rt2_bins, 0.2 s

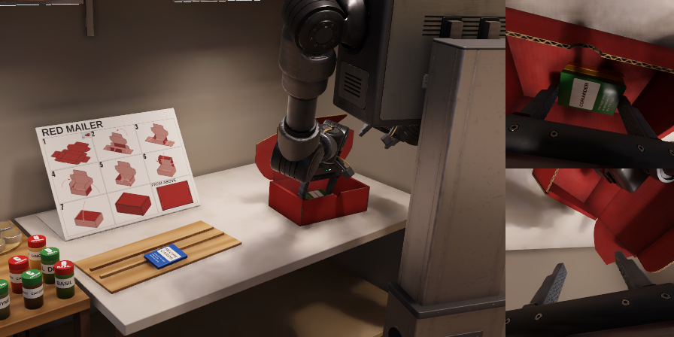R 515 -161 221, 75 6 -66, 28 87 40, 76. L 529 10 50, 27 6 -96, -23 97 0, 89. Base. Camera -1028 741 741, 89 -30 -34, -31 -95 5

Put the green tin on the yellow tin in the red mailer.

0 128 128 128 128 128 128 79 128 128 128 128 128 128 74 128 128 128
